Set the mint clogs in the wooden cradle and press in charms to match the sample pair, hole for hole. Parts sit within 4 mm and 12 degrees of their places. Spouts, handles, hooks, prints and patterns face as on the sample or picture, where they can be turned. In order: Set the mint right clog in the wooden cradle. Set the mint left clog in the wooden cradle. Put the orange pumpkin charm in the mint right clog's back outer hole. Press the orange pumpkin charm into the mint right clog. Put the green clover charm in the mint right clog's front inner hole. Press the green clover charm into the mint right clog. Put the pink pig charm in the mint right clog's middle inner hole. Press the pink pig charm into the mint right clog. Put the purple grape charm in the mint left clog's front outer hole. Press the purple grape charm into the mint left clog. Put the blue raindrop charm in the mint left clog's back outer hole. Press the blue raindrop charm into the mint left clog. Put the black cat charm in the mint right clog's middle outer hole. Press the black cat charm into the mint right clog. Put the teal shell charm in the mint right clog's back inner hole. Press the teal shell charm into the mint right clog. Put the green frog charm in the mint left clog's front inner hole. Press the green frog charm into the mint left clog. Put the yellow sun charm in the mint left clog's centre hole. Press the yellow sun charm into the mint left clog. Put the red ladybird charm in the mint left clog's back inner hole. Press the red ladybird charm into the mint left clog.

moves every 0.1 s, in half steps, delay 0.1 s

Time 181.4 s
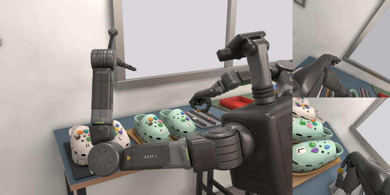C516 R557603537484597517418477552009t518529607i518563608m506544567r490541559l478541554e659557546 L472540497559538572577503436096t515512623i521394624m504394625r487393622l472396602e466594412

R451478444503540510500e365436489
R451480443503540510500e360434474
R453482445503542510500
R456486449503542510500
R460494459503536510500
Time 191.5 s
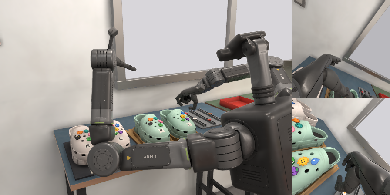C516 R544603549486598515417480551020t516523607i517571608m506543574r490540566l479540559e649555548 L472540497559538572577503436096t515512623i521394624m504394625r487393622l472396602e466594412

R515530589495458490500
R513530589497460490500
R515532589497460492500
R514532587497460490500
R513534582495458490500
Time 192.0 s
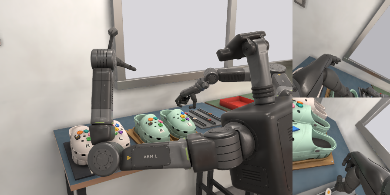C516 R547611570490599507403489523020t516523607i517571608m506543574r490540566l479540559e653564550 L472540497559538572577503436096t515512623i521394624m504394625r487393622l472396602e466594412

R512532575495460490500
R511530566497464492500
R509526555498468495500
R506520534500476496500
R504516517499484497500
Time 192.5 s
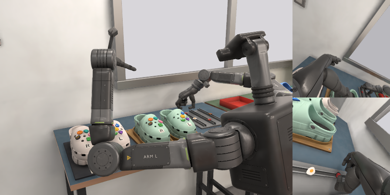C516 R550619588496600500400496492020t516523607i517571608m506543574r490540566l479540559e643574553 L472540498559538572577503436096t515512623i521394624m504394625r487393622l472396602e466594412

R502508505499492497500
hold
hold
hold
R501508498502502501500e501494498
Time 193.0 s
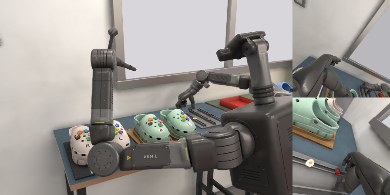C516 R551621590498600499401498485020t516523607i517571608m506543574r490540566l479540559e639576554 L472540497559538572577503436096t515512623i521394624m504394625r487393622l472396602e466594412

R501516498502504501500e503500499
R501522496502506501500
R501520498
R503514499
hold
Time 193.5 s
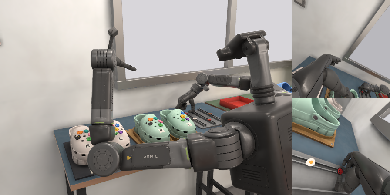C516 R550626590498600500401498488020t516523607i517571608m506543574r490540566l479540559e640576554 L472540497559538572577503436096t515512623i521394624m504394625r487393622l472396602e466594412

hold
R501496498
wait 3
R499496497
hold
hold
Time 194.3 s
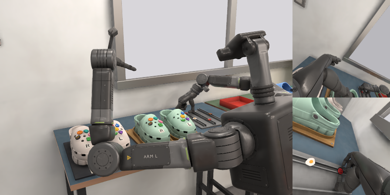C516 R550626590498600500401498488020t516523607i517571608m506543574r490540566l479540559e640576554 L472540497559538572577503436096t515512623i521394624m504394625r487393622l472396602e466594412

hold
R503498499t501503500i501497500
R505500498t501505500i501495500
Ri501495500
Ri500495500
Ri500495500
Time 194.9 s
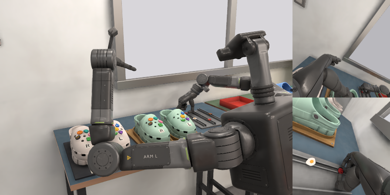C516 R551626590498600500401498488013t517527607i518566608m506543574r490540566l479540559e641577554 L472540497559538572577503436096t515512623i521394624m504394625r487393622l472396602e466594412

Rt500502500i500495500
Rt500503500i501495500
Rt500500499i500499499
Rt500502498i500497498m500500498r500501498l500500499
R501490498m500500497r500500497l500500497
R501476498t501503499i501496499m500500497r500500497
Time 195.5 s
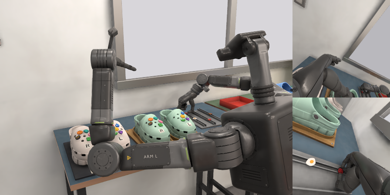C516 R551626590498600500401498488010t517528607i518562608m507543574r490540566l479540559e640577554 L472540497559538572577503436096t515512623i521394624m504394625r487393622l472396602e466594412

R500460496500504500500m500500497r500500497l500500498
R498448489502512501500t500501499m500500497r500500497l500501498
R497442473503522503500m500500497r500501498
R493442457506530507500e539454489
R490446443506534507500r500501499e537450487
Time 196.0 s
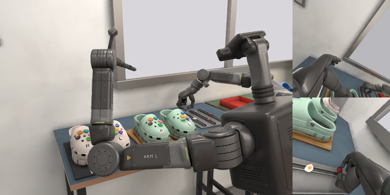C516 R550617588497600501400497495008t518529606i518562608m507544569r490540561l478540555e643572553 L472540497559538572577503436096t515512623i521394624m504394625r487393622l472396602e466594412

R485452432508538507500
R484458430506540507500
R485464428506540507500
R482466429506540507500t500502499
R481466426508542507500i500496498
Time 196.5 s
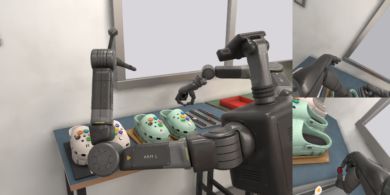C516 R547607573493599509403491524009t518529606i518562608m507543568r490541560l478541555e650560549 L472540497559538572577503436096t515512623i521394624m504394625r487393622l472396602e466594412

R482468424507542509500m500501499r500501499
R484470425505540508500l500500499
R484472425506540507500e457448483
R482472424506540507500
R482474424506542507500
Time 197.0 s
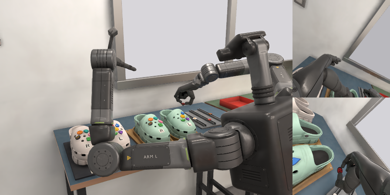C516 R542600556492598517417483554009t518529607i518562608m507544567r490542560l478541554e645549546 L472540497559538572577503436096t515512623i521394624m504394625r487393622l472396602e466594412

R481476426506540507500
R481478426508540507500
R483480427508540507500e409450458
R482482429506542507500e407450451
R484484431506542507500e406456444
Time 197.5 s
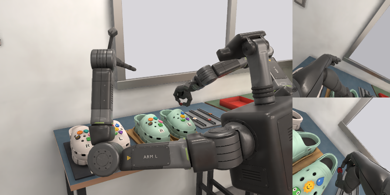C516 R537594539493596526440475576009t518529607i518562608m507544567r490542560l478541554e628537539 L472540497559538572577503436096t515512623i521394624m504394625r487393622l472396602e466594412

R485488434506540507500
R485494439508540507500
R486500447506536507500
R488510459506532507500
R493518474504526506500
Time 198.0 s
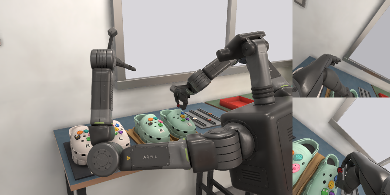C516 R533592524497594533469468590009t518529607i518562608m507544567r490542559l478541554e606529526 L472540497559538572577503436096t515512623i521394624m504394625r487393622l472396602e466594412

R497526490503518503500
R501522503502510501500
R503514503m500499501r500499501l501500501
R504502501500502500500
hold
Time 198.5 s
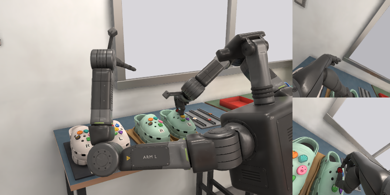C516 R532597522500593536483465592009t518529607i518562608m507544567r490542560l478541554e597531522 L472540497559538572577503436096t515512623i521394624m504394625r487393622l472396602e466594412

hold
R502506505500498500500
R503516510500496500500
R504522512e498506506
R503518510t499501499
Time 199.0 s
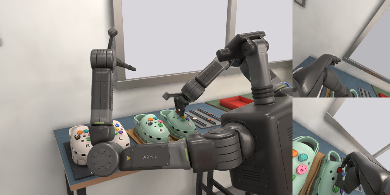C516 R532599523500593536482465592008t518529607i518562608m507543568r490541560l479541555e597532523 L472540497559538572577503436096t515512623i521394624m504394625r487393622l472396602e466594412

R503510503
hold
R501504503
hold
hold
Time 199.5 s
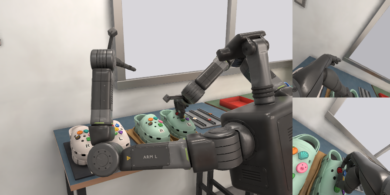C516 R532602523500594535482465592008t517529607i518562608m507543568r490541560l479541555e597532523 L472540497559538572577503436096t515512623i521394624m504394625r487393622l472396602e466594412

Ri500498499
Rt499500500i500499500
Rt500499500i500501500
Rt500498500i500502500
Rt500497500i500503500
Rt500496501i500503500
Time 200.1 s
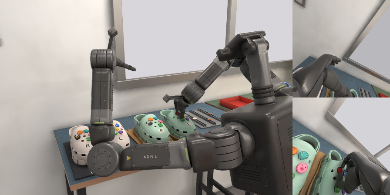C516 R532602524500593535482465592010t517528606i518563608m507543568r490541560l479541555e597532523 L472540497559538572577503436096t515512623i521394624m504394625r487393622l472396602e466594412

Rt500494501i499505500m500500502r500500502l500500502
Rm500500504r500499503
Rt500496500m500500505r500499503
Rl500500502
R503496499m500500502r500500502
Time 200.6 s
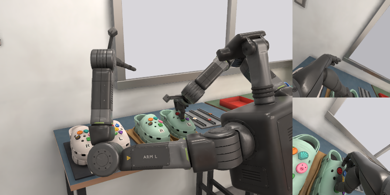C516 R532602524500594535482465592018t516523606i517568608m507543572r490540564l479540557e597532523 L472540497559538572577503436096t515512623i521394624m504394625r487393622l472396602e466594412

R503492499t501499500
R503488497r500500502l500499501
R502486494t500502500
R500488494t500503500
Rt500503500m500500501l501499501
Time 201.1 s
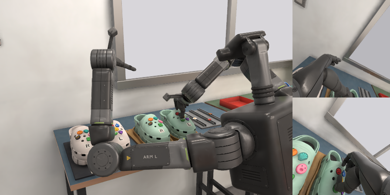C516 R532600523500593536482465592018t517523606i517568608m507543574r490540566l478540559e597531523 L472540497559538572577503436096t515512623i521394624m504394625r487393622l472396602e466594412

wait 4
R504500500
hold
hold
R504498501
hold
